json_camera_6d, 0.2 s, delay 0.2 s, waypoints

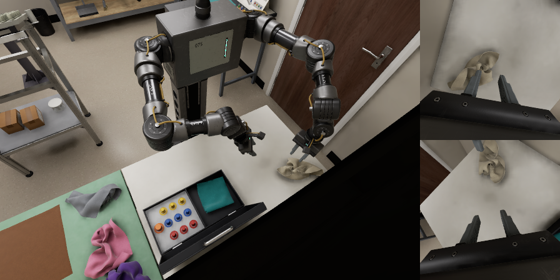R 198 40 989, 51 42 75, -3 88 -47, 45. L 396 71 981, -16 61 78, -67 -65 37, 39. Base. Camera 1835, 5 -54 -84
{"right": {"position": [0.198, 0.040, 0.989], "rotation": [0.861, -0.215, -0.460, -0.033, 0.881, -0.472], "gripper": 0.045}, "left": {"position": [0.396, 0.071, 0.981], "rotation": [-0.727, 0.459, -0.510, -0.667, -0.647, 0.368], "gripper": 0.039}, "base": [0.000, 0.000, 0.000]}

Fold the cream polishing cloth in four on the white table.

{"right": {"position": [0.197, 0.043, 0.992], "rotation": [0.855, -0.102, -0.508, -0.137, 0.901, -0.411], "gripper": 0.048}, "left": {"position": [0.397, 0.075, 0.987], "rotation": [-0.855, 0.387, -0.345, -0.510, -0.748, 0.425], "gripper": 0.039}, "base": [0.000, 0.000, 0.001]}
